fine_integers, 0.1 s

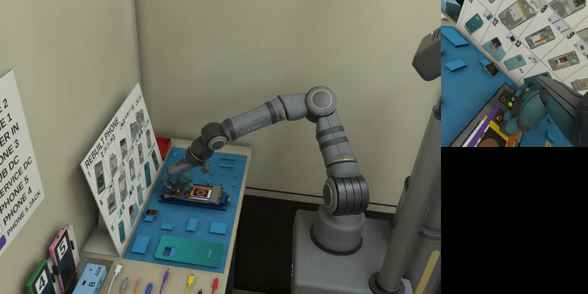R 539 -52 29, -2 12 -99, 100 2 -1, 23, tips 14 14 91, 14 62 92, 5 37 55. Base. Camera 265 979 928, 12 -81 -57, -99 -16 3
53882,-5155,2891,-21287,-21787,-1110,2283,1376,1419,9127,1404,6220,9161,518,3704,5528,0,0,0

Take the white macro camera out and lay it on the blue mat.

53906,-5156,3411,-21229,-21853,-1124,796,1490,3014,8636,1601,4709,8570,519,3753,5480,-1,4,0
